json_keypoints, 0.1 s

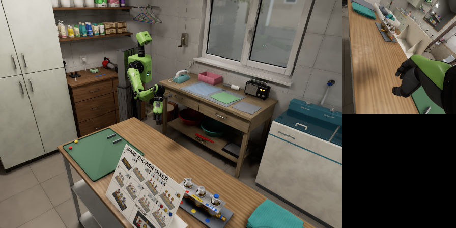R 588 -581 997, -1 0 -100, 41 -91 -1, 32, tips 15 24 124, 24 70 126, 6 70 125, -10 40 66. Base. Camera 1260 -1747 1775, -39 79 -47, 89 46 3
{"arm": {"points": [588.3, -581.1, 1116.9, 577.1, -557.1, 997.0, 598.1, -604.2, 996.7], "thumb": [15.2, 23.5, 124.3], "index": [23.7, 70.2, 125.5], "middle": [6.4, 69.9, 125.4], "ring": [-9.9, 39.7, 65.7]}, "base": [0.0, 0.0, 0.000]}

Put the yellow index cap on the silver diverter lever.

{"arm": {"points": [589.4, -581.1, 1116.4, 577.8, -557.1, 996.6, 598.8, -604.0, 996.2], "thumb": [15.0, 23.3, 124.4], "middle": [6.2, 70.8, 125.9], "ring": [-9.9, 39.8, 65.0]}, "base": [-46.2, -0.5, 0.023]}
